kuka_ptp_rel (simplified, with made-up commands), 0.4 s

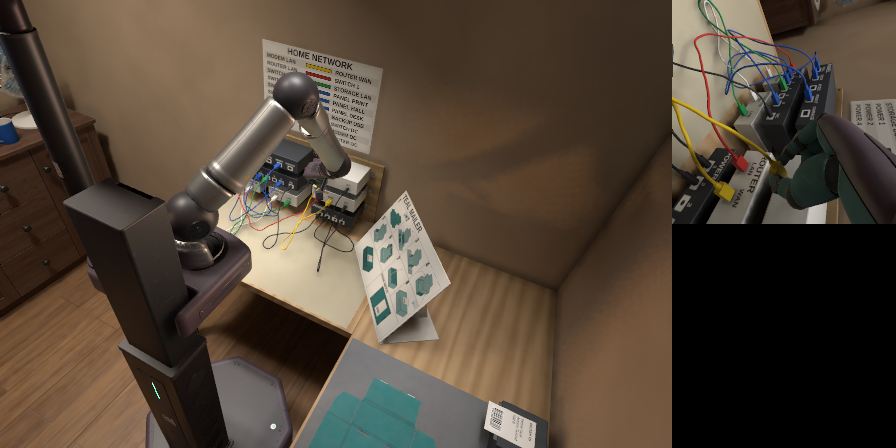R joints 31 47 15 96 -116 -41 4, 612 -44 225, 59 0 -81, 1 100 0, 3, tips 15 34 124, 16 60 125, 7 45 63, -10 43 56, -22 42 51. Torso joints 782. Base. Camera -408 -537 997, 71 29 -64, 44 -89 9

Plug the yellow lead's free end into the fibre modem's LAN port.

PTP_REL {A1 -0.04, A2 -0.10, A3 0.07, A4 0.19, A5 0.12, A6 0.13, A7 -0.07}
GRIP(0.0)
